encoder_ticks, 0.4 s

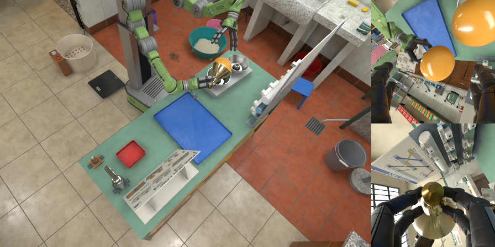R joints 23 -1 67 19 124 -80 130, 691 -208 267, 72 68 14, -22 42 -88, 22, tips 19 -19 145, 18 19 145, -18 24 147, -18 -23 147. L joints -6 25 59 50 90 -129 -47, 630 -35 389, 26 -70 -66, 60 65 -46, 126, tips 19 74 147, 18 -74 147, -18 -74 147, -18 74 147. Torso joints 737. Base. Camera 990 -1064 1356, -21 42 -88, 81 58 9
2308,2032,2811,2264,3459,1137,3531,22,19,-19,145,18,19,145,-18,24,147,-18,-23,147,1974,2329,2724,2620,3070,580,1513,126,19,74,147,18,-74,147,-18,-74,147,-18,74,147,737,0,0,2048

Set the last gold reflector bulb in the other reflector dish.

2268,2101,2719,2248,3608,989,3677,8,19,1,137,18,-9,132,-18,-11,130,-18,10,131,1974,2331,2747,2596,3071,579,1513,126,19,74,147,18,-73,147,-18,-73,147,-18,73,147,731,0,0,2048
